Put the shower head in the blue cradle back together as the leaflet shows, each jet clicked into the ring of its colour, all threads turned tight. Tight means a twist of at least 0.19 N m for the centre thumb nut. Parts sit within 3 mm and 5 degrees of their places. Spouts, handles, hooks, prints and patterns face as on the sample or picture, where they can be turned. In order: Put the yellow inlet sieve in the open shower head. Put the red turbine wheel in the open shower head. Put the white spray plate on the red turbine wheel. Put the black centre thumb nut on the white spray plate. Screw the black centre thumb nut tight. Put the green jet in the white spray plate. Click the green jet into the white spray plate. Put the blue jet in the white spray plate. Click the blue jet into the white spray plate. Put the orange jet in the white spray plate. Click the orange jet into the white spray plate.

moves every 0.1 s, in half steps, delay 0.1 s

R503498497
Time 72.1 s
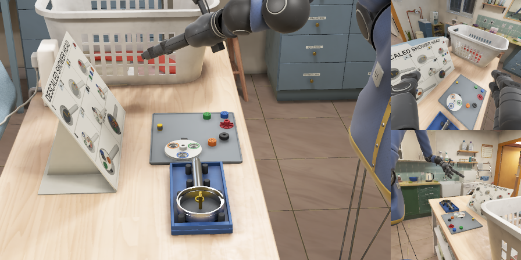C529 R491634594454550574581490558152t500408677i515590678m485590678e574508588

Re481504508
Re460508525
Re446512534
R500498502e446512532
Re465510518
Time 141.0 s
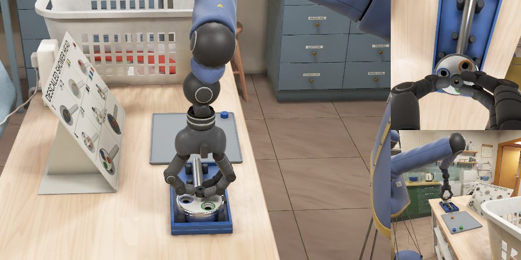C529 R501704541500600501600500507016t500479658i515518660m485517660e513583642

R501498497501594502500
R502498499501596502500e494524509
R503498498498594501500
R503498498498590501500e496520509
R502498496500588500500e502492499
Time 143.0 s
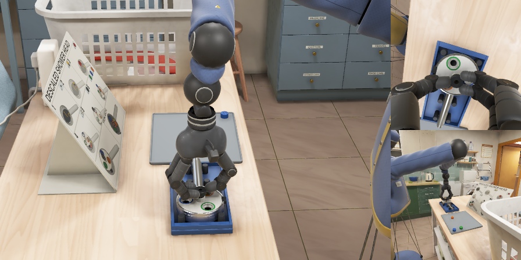C529 R502704541500600501404500473016t500479658i515517659m485517660e511590644

R502498496500466500500t500499500i500501500m500501500e513456494
R501498497500436500500t500498500i500502500m500502500
R502498499500420500500t500497500i500503500m500503500e508478497
R500498500500412500500t500496500i500504500m500504500
R499498498500406500500t500496500i500504500m500504500e508478495
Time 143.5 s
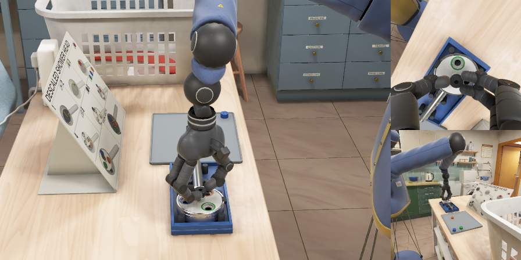C529 R502704541500600501422500437021t500476658i515520660m485519660e514581642

R502498499502402499500t500499500i500503500m500504500
R501496497502402499500
R501498497500404500500i500501500e507478493
R499500498500404500500
R501498497500404500500
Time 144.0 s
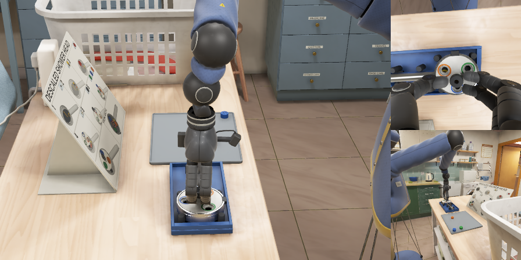C529 R501704541500600501501501400028t500474658i515524660m485524660e516575639

R501498497502408499500e502498499
R501498497502410499500
R501498497500408500500
R501498497500404500500e508476490
R502498496501402502500
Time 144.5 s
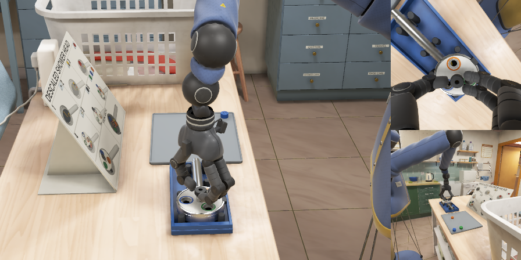C529 R501705541500600500578500437028t500474658i515524660m485524660e517571638

R502498496503404501500
R501498497502404499500e510478486
R501498497502404499500
R502498496500402500500e510476486
R502498496500402500500
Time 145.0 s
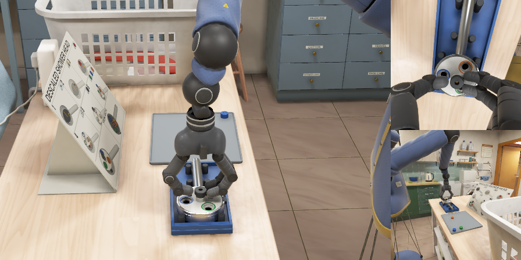C529 R501705541500600501597500523028t500474658i515524660m485524660e520564633

R501498497500404500500e510476486
R501498497502404499500
R503498498502404499500
R502498496500402500500e513476483
R502498499500402500500
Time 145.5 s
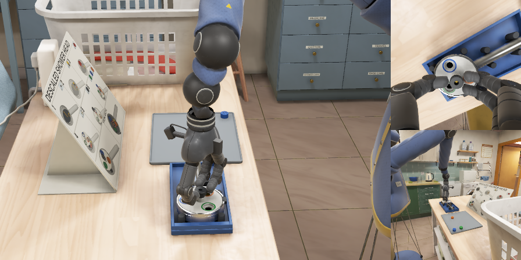C529 R501705541500600501541499591028t500474658i515524660m485524660e523557628

R503498498502404499500
R503498498502404499500e515476479
R502498499500404500500
R503496498500402500500e515474479
R503498498502402499500
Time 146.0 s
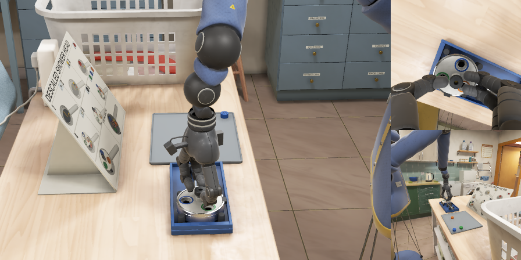C529 R501705541500600501452499588028t500474658i515524660m485524660e528549623

R502498499502404499500
R502500499502404499500e515480479
R502498499500402500500
R502498499500418500500e514480477
R502496499500456500500
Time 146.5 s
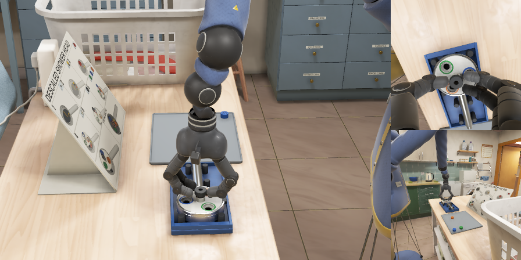C529 R502705541500600501401499515028t500474658i515524660m485524660e532542616

R501498497
hold
hold
Rt500505500i500495500m500495500
hold
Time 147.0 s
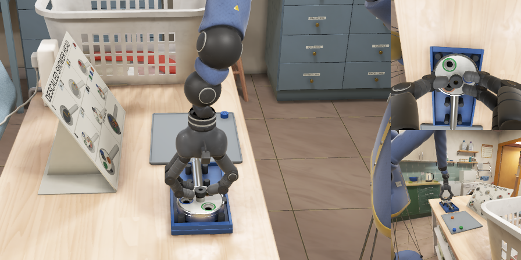C529 R502705541500600500400500496028t500474658i515524660m485524660e533540614

R503498498500502500500t500505500m500495500
R502498499500504500500t500498500i500495500m500495500
R501498497500514500500i500495500m500499500
R501498497500528500500t500500499i500499500m500499499
R501498497500556500500t500505498i500500499m500499499
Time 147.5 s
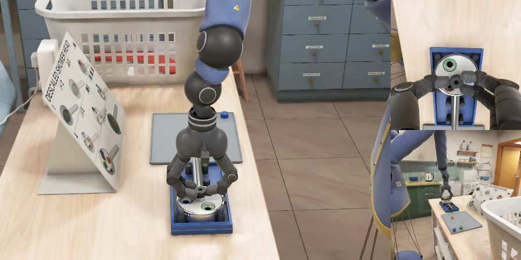C529 R502705541500600500400500501020t500476659i515518660m485519660e533541614

R501498497500584500500m500498498
R501500497500598500500m500497499e481528526
R501498497500600500500t500504498i500498498m500496498
R502498496501600502500
R501498497499600503500t500505498i500496499m500495499e482530523
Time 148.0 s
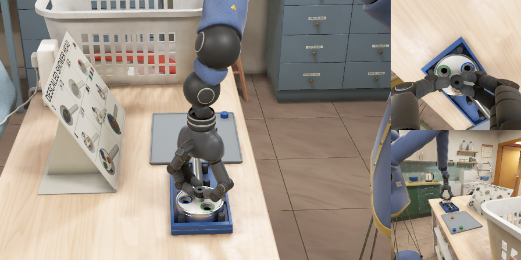C529 R502705541500600501427500569018t500478658i515518659m485519660e529547620

R501498497498600501500
R501498497498600501500e482530523
R501498497500600500500t500505498m500495498
R501498497500600500500e484530520
R499498498500600500500
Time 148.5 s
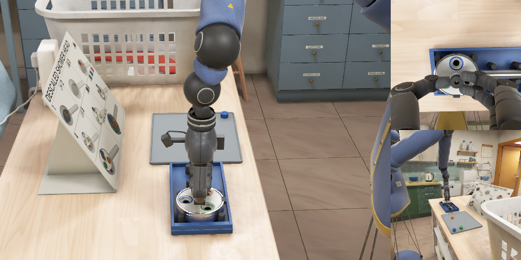C529 R501705541500600500513500599017t500479658i515518660m485518660e524554627

R501498497498600501500e487530520
R502500499499600503500
R502498499500600500500
R502498499500600500500e486532518
R499500498500598500500
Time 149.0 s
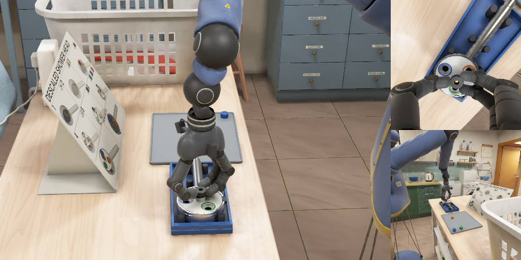C529 R501705541500600500588500548017t500479658i515518660m485518660e521562633

R502500499500596500500e488528515
R502498499501594502500
R503498498501594502500
R503498498498596501500e491528515
R502500499498596501500
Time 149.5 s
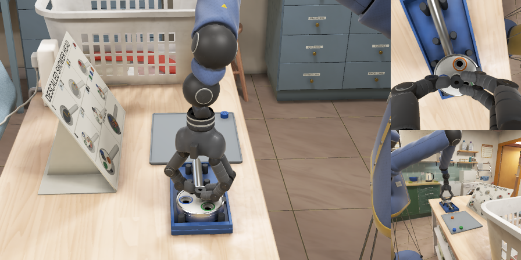C529 R501705541500600501592500461017t500479658i515518660m485518660e518570636

R502498499500596500500
R502498499500596500500e490528511
R503500498500596500500
R503498498501594502500
R503498498501594502500e492524510
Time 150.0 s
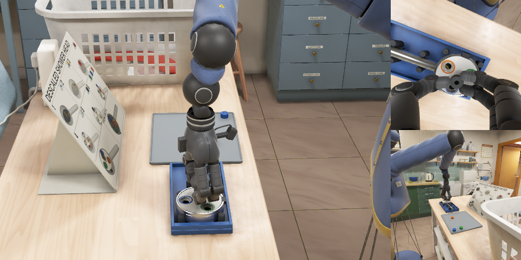C529 R501705541500600500526500403017t500479658i515518660m485518660e515576640

R503500498500596500500
R502498496498596501500e493526511
R501498497498596501500
R502500496500594500500e493524507
R502498496500594500500
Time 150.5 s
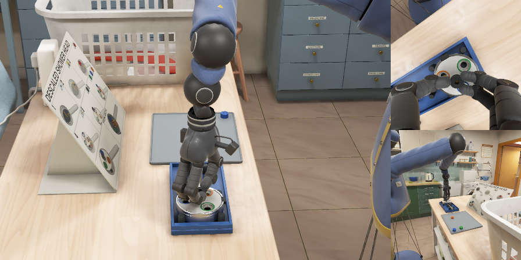C529 R502705541500600500440500420017t500479658i515518660m485518660e513583643

R502498496501594502500
R503500498500568500500e495518508
R502498496500528500500
R501498497
hold
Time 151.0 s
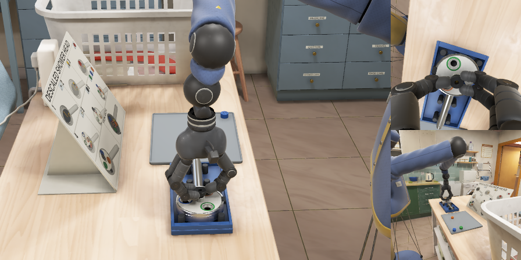C529 R502705541500600500404500473016t500479658i515518660m485518660e512587643

R502498499500500500500m500496498
Rt500502499i500498499m500498499e503496501
R501498497500498500500t500499500i500501500m500501500e505484497
R502498496500474500500t500498500i500502500m500502500e511460488
R502500499500444500500t500497500i500503500m500503500
